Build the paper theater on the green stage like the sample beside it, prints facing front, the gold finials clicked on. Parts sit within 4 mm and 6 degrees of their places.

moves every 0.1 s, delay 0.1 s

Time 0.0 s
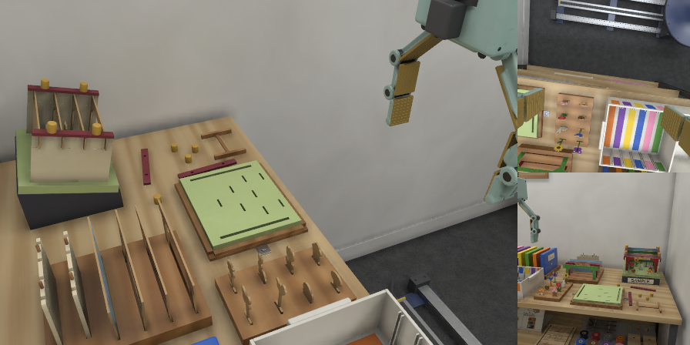C536 R560581376500600500539500408176e632413335

hold
B500498500
B500493500
B500485500
B500477500
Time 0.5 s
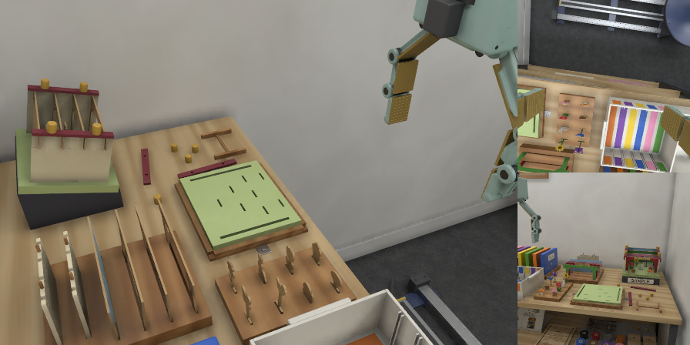C536 R559581377500600500539500408176e632413336

B500469500
B500463500
B500457500
B500452500
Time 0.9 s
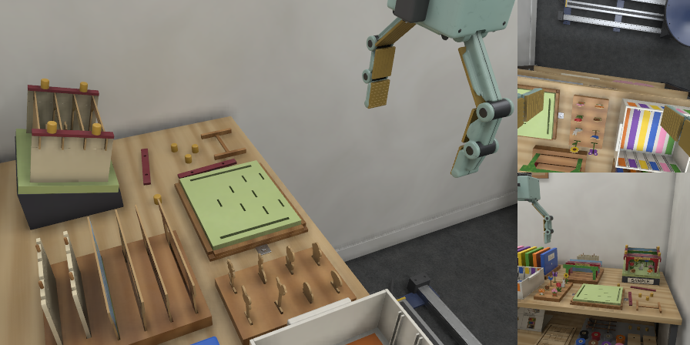C536 R553581390500600500539500408176e627413347

B500446500
B500442500
B501439501
B501436501
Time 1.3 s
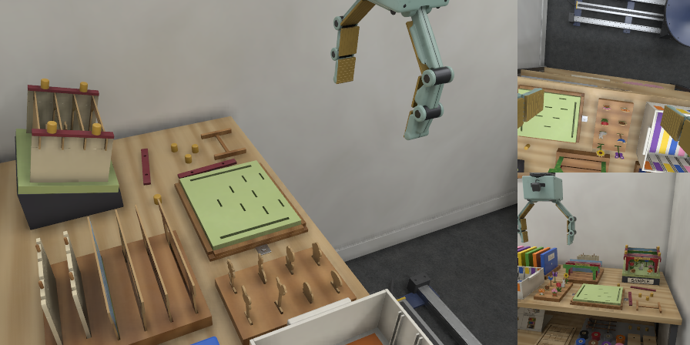C536 R544581413500600500539500408176e618413368

B500434500
B499433500
B500433500
B501434500
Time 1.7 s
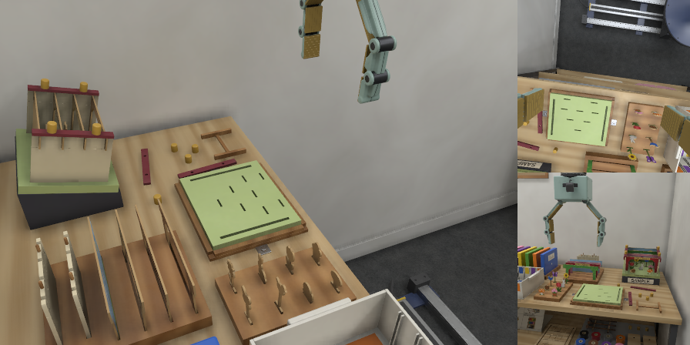C536 R533581439500600500539500408176e607413395

B500436500
B500438500
B500440500
B500445500
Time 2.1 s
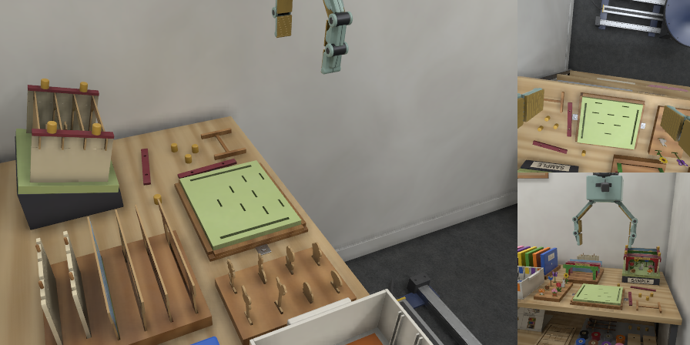C536 R521581465500600500539500408176e596413421

B500450500
B500456500
B500462501
B500468500
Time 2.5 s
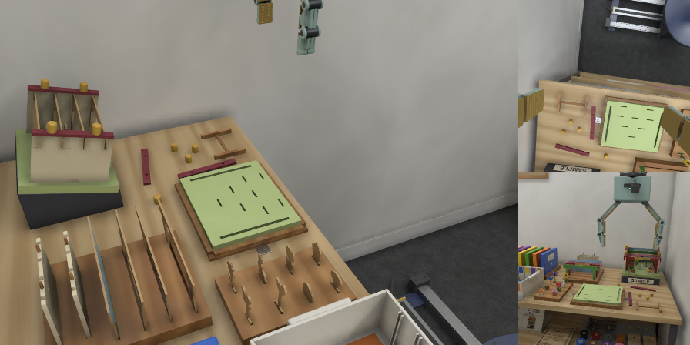C536 R513581485500600500539500408176e587413442

B500474500
B500482500
B500490500
hold
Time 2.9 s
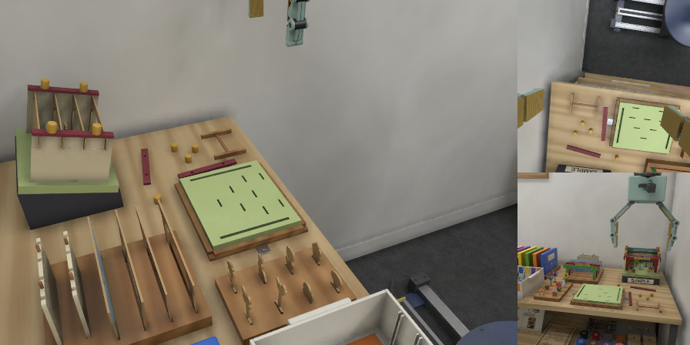C536 R509581494500600500539500408176e582413452

hold
hold
hold
hold
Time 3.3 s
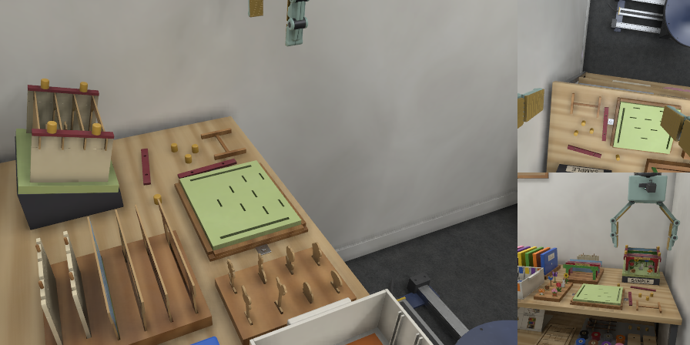C536 R509581494500600500539500408176e582413453

R501503488500504500460
R502506475500510500460
R503509462500514500460
R503511456500516500460
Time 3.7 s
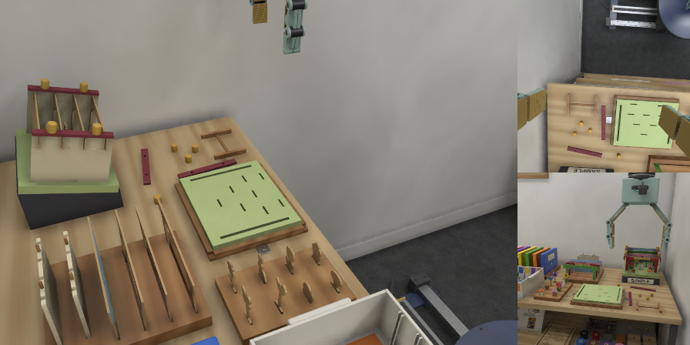C536 R510583487500600500529500404165e581412450

R504512451500518500460
R504512450499518500460
R505512450499518500460
R504513450499518499460
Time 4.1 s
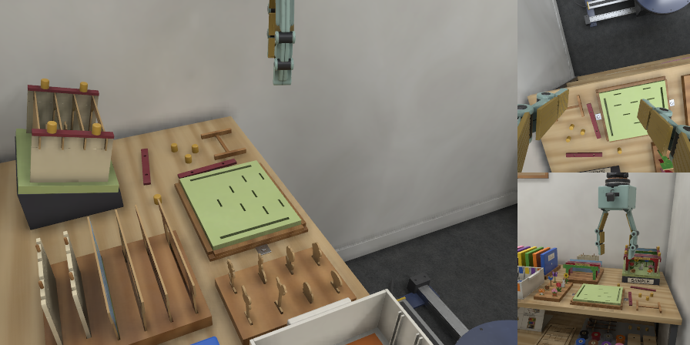C536 R512588465499600501502501400107e579410440

R504512449499518499460
R504512450498519500460
R504512450498519500460
R504513450498519500465
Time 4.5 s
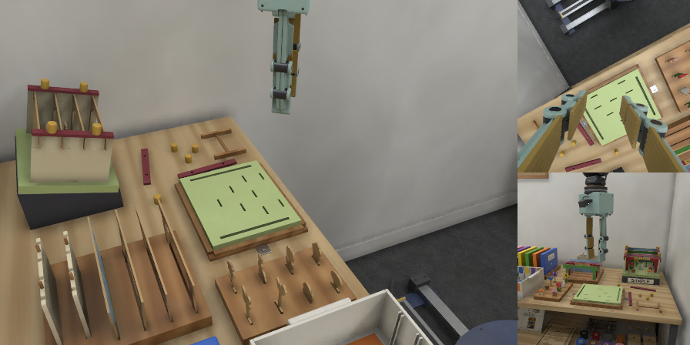C536 R513594443500600502474501404050e575410427

R504513449498519500500
R505513450498518500500
R504513450498518500500
R504513450498519500500
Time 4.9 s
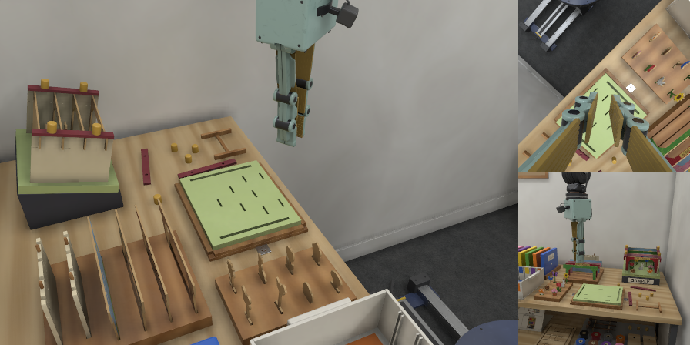C536 R515600421500600501448501415022e571411414

R503512450499519500500
R504513450498519500500
R504515450498518500500
R504517452498518500500
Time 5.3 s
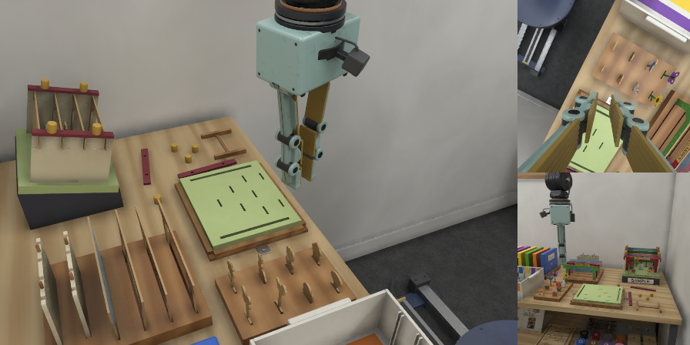C536 R517605399500600501425501434022e567413400

R503521455498518500500
R502525461498517501500
R502526474498513500500
R500523487498509500500
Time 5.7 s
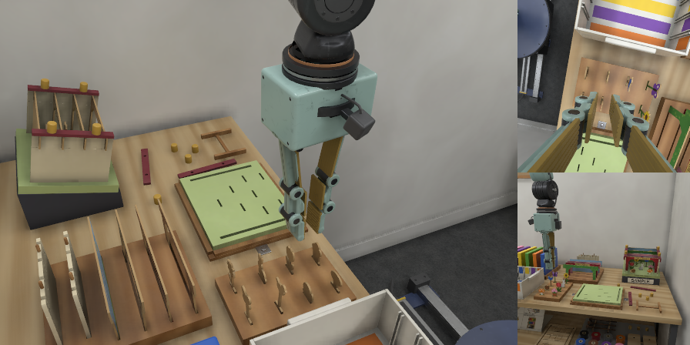C536 R519614382500600502412501453022e562420386

R500514497
hold
R500500500
hold
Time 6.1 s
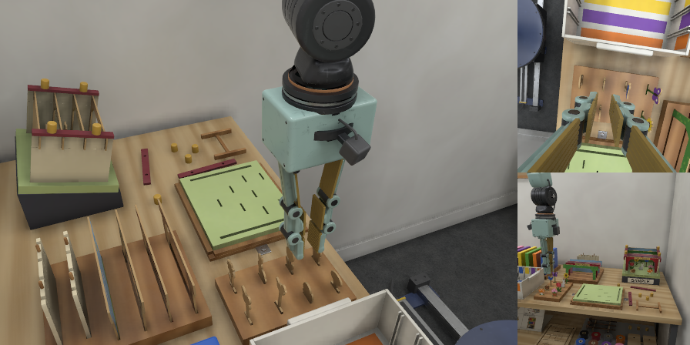C536 R519620379500600500408500461022e558424383

hold
hold
R501508499
R502518497
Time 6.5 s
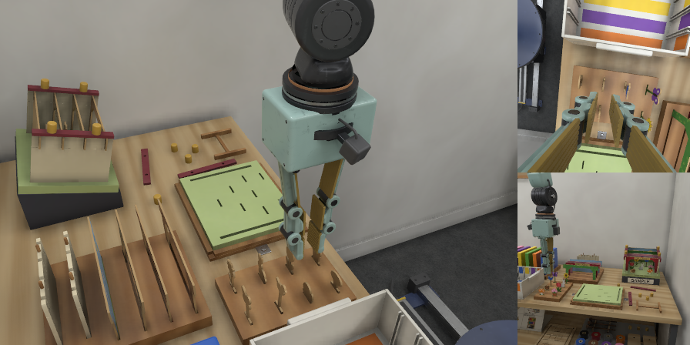C536 R519620379500600500408500460022e558424384

R503529495
R504533495
R504534496500501501500
R502531497
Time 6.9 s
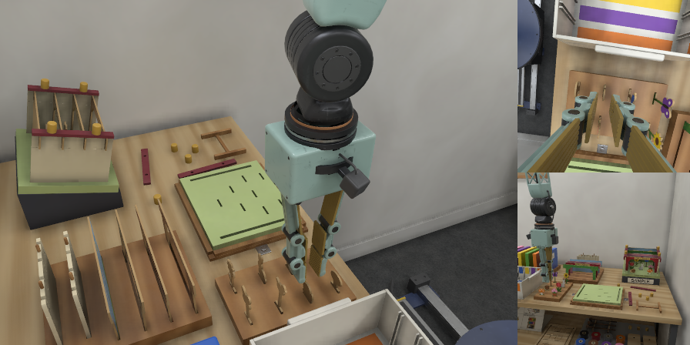C536 R520631377501600500408501460022e551433381

R501524498
R500517499
R501508500
R500502500
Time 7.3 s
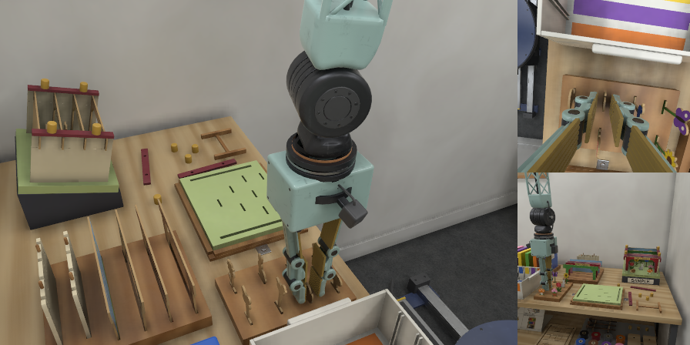C536 R521643376500600500408500461022e544442380

hold
R500499500500500500478
R500500500
hold
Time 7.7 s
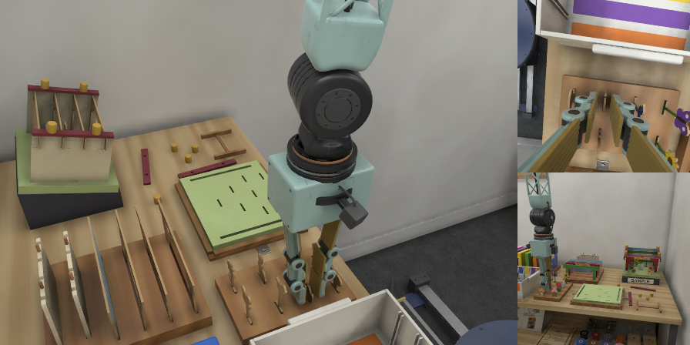C536 R521643376500600500408500461022e544443380

hold
hold
hold
R500499500
R500493500
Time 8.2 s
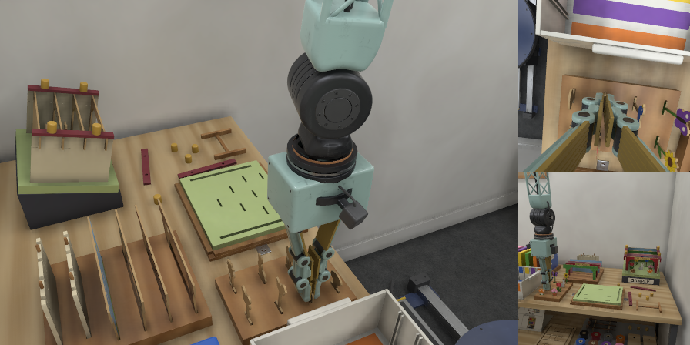C536 R521643376500600500408500461002e544443380

R500485500
R500476500
R500471502
R499468509
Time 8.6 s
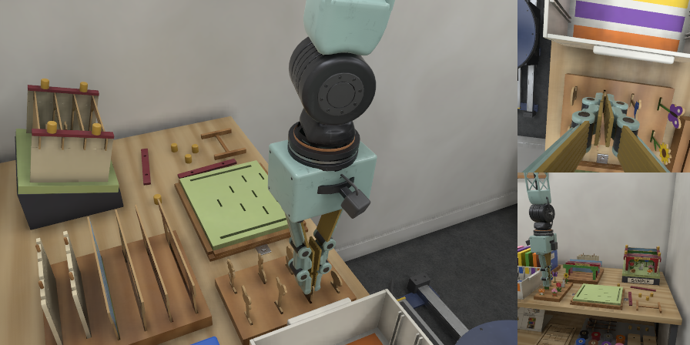C536 R520637376499600500408499461002e548437380

R498468517
R496475529
R494484539
R493496547
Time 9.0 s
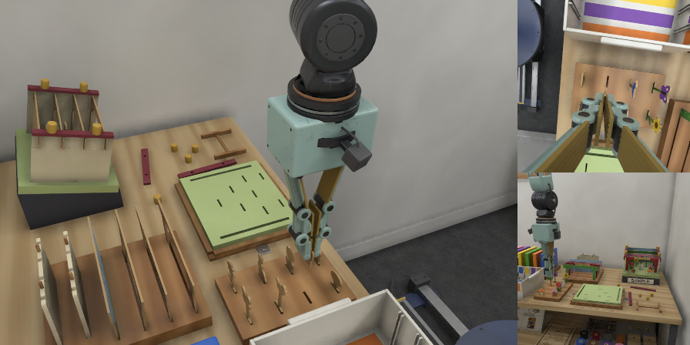C536 R520623383499600500408499461002e555426387

R493504551
R493509553
R493511552
R493512552
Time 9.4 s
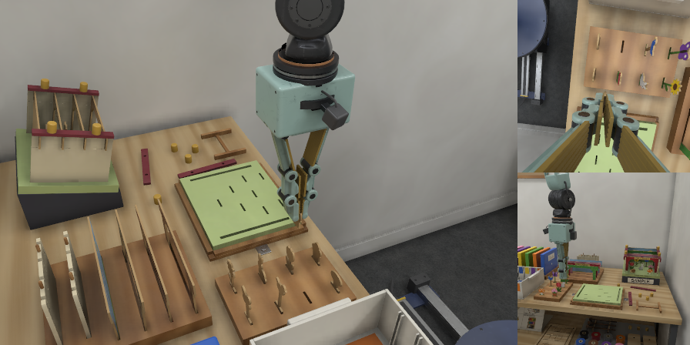C536 R517624405500600498408500461002e554428405

R493514551
R494516544
R495516536
R497515525
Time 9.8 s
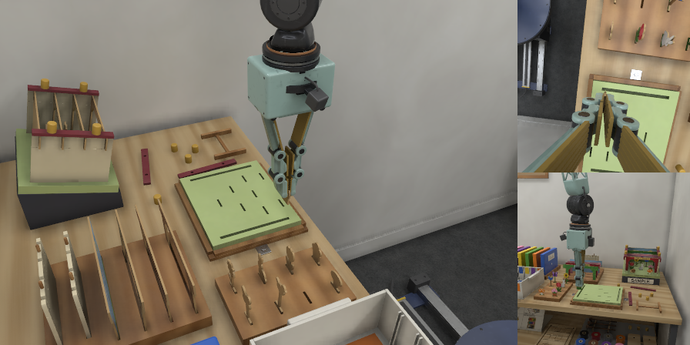C536 R514630426501600498408500461002e551433421

R498513515
R499512506
R500510502
R500505500
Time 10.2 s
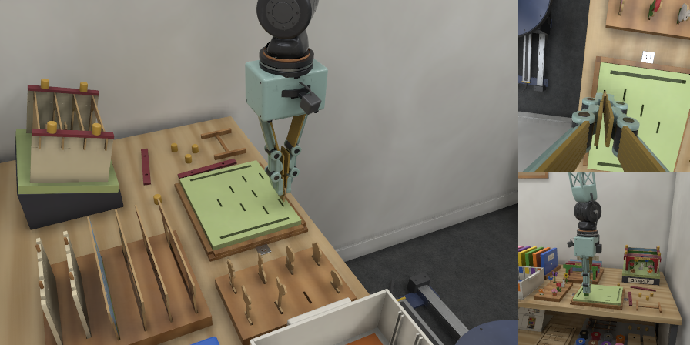C536 R512636434500600499408500461002e548439427

hold
hold
hold
R500502500
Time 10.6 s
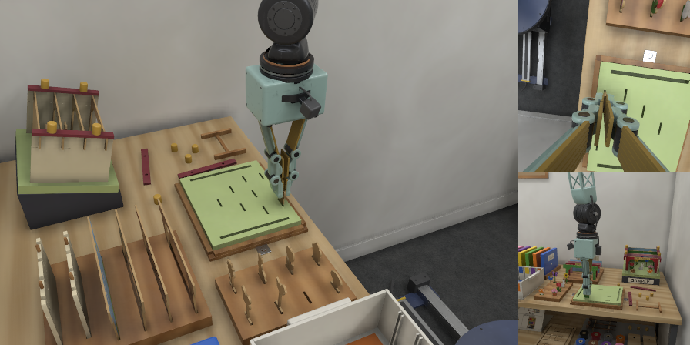C536 R512637434500600500408500461002e547440427

R500503500
R500504500
R500505500
R500506500
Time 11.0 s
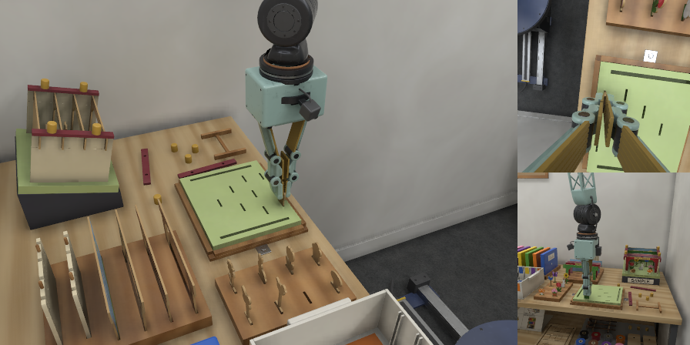C536 R512638434500600500408500461002e547441427

R500506500
R500505500
R500504500500500500510
R500502500500500500509
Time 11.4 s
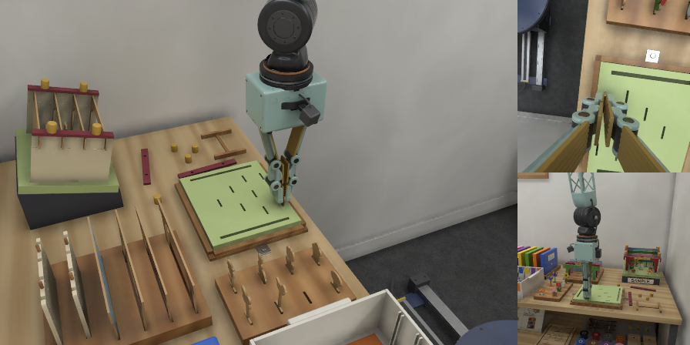C536 R512640434500600500408500461002e545443427

hold
hold
hold
hold
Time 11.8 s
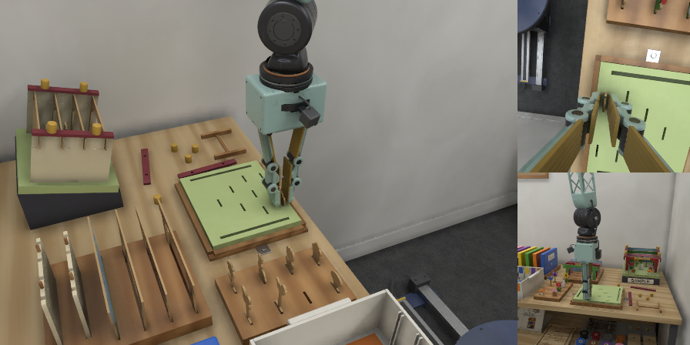C536 R512641434500600500408500461015e545443427

hold
hold
hold
hold
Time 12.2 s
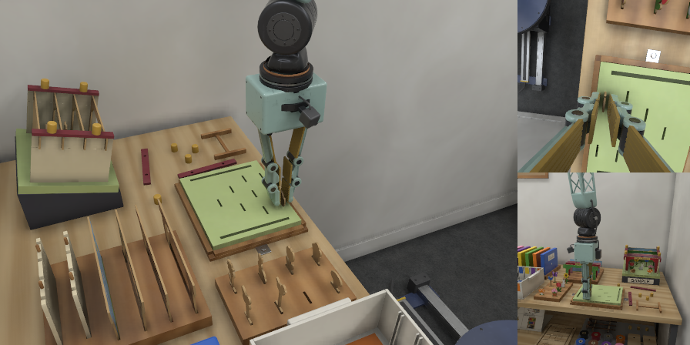C536 R512641434500600500408500461015e545443427

hold
R500488500
R500476499500500500507
R503472494
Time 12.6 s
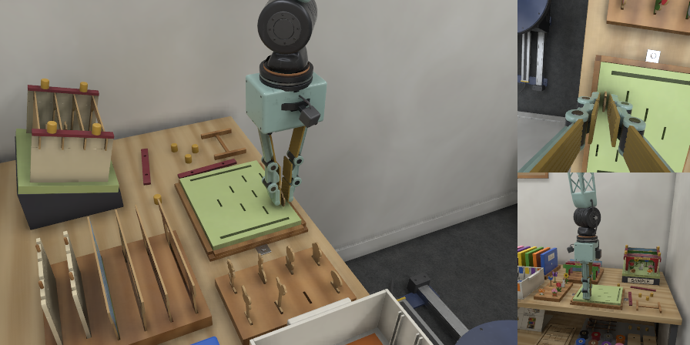C536 R512639434500600500408500461015e546442427

R505477487
R510483473
R515488461
R518494452
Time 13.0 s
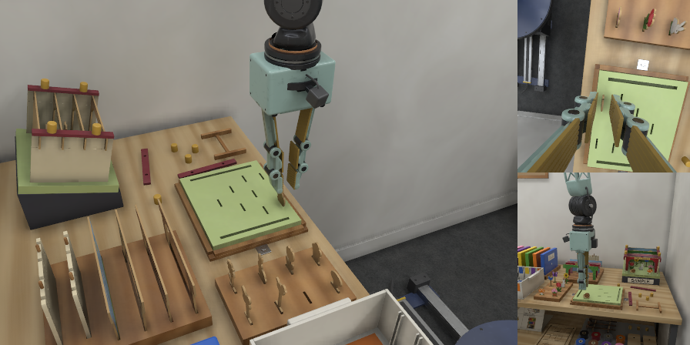C536 R515629428499600500408499461022e552432421

R519497450
R519499449
R519501448
R520503449
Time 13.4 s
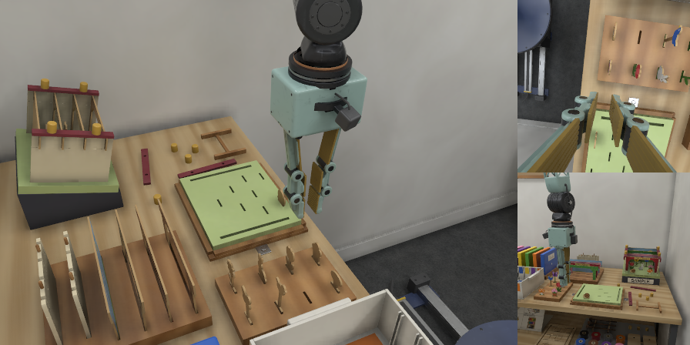C536 R523627406499600501408499461022e553428404

R519505452
R516510459
R512515469
R506523484
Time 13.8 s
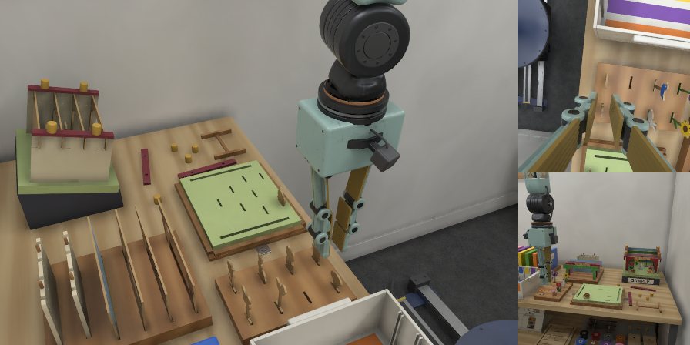C536 R531629385499600501408500461022e554429387

R501528495
R499527500
R499520500
R500510500
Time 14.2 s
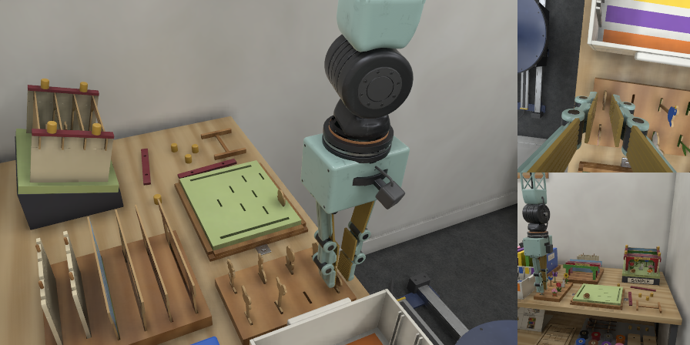C536 R533639381500600500408500461022e546438383

hold
hold
R500500500
hold
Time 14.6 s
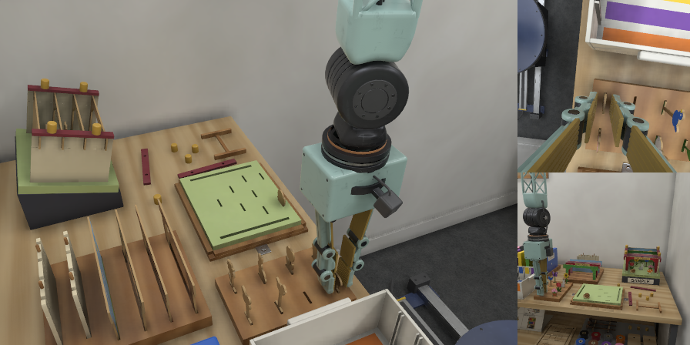C536 R533643381500600500408500461022e545441383

hold
hold
hold
hold
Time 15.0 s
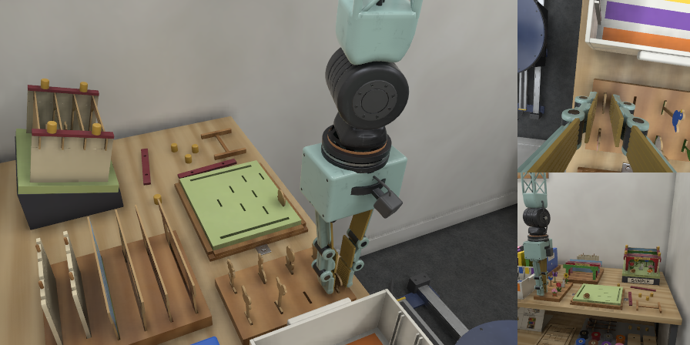C536 R533643381500600500408500461022e545441383

R500500500500500500478
hold
hold
hold
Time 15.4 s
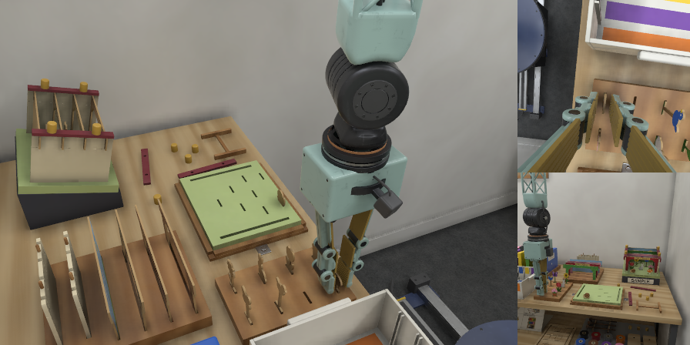C536 R533643381500600500408500461016e545441383

hold
hold
R500498500
R500492500
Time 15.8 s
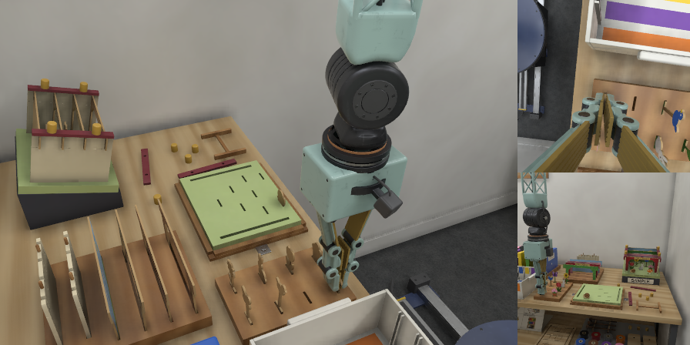C536 R533643381500600500408500461002e545441383

R500484501
R499477502
R498472505
R495470512
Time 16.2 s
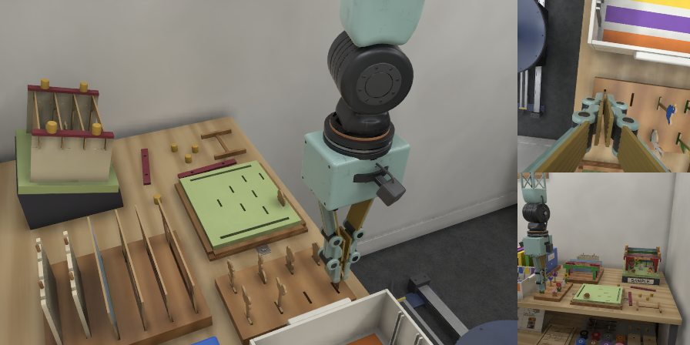C536 R533636381499600500408499461002e549435384

R491472522
R486479534
R483487543
R482494547
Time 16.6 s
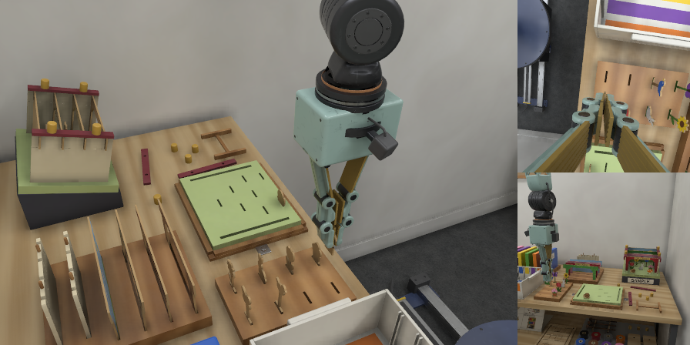C536 R529624391500600500408500461002e556425393

R481500548
R481503548
R481504549
R482504549
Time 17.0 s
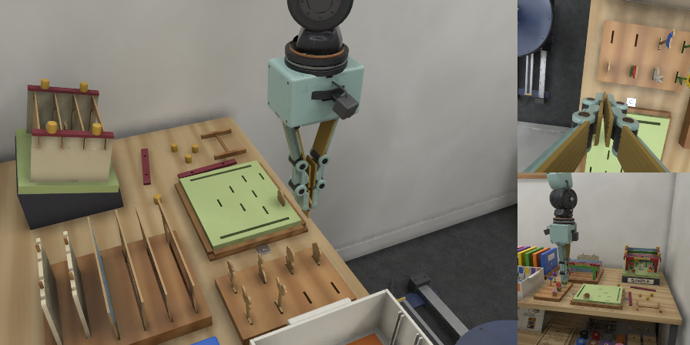C536 R520623411501600498408500461002e555426410

R481504548
R481504548
R482505548
R482508547
